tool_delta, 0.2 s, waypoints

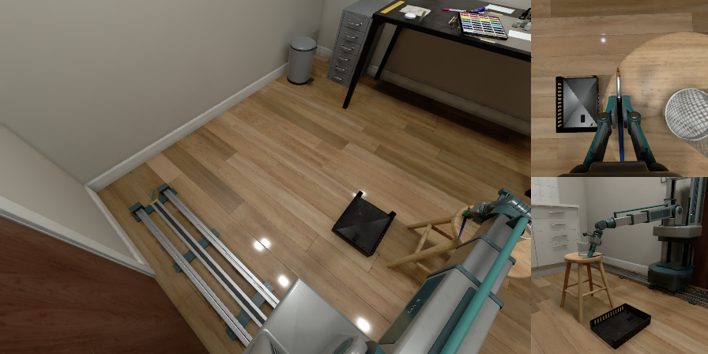R 843 800 368, 30 89 34, 75 0 -66, 8. Base. Camera 1268, 0 82 57, 100 0 0

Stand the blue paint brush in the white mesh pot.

R505500491500500500497 B500500500
